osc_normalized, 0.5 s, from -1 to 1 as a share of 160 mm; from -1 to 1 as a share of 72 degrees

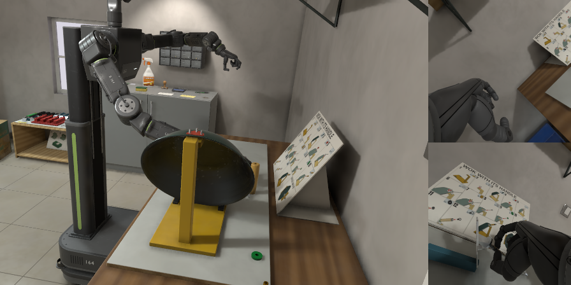R 720 -350 52, 62 16 -77, 78 -25 58, 0, tips 15 30 90, 21 43 91, 5 36 54, -8 34 48, -18 33 44. L 572 300 346, 25 -2 -97, -96 8 -25, 23, tips 13 -15 91, 14 -64 92, 5 -37 62, -8 -34 55, -18 -33 50. Base. Camera 733 -1420 538, -12 94 -33, 98 16 8

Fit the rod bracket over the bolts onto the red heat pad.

[-0.005, -0.016, 0.006, -0.004, 0.050, -0.080, 1.00, 0.011, 0.001, -0.005, -0.004, -0.007, 0.004, 0.000, 0.006, -0.003, -0.006, 0.004, -0.004, -0.001, 0.007, -0.004, 0.000, 0.002, -0.001, 0.000, 0.000, 0.000, 0.44, 0.000, 0.000, 0.000, 0.000, 0.000, 0.000, 0.000, 0.000, 0.000, 0.000, 0.000, 0.000, 0.000, 0.000, 0.000, 0.000, 0.000, 0.000]
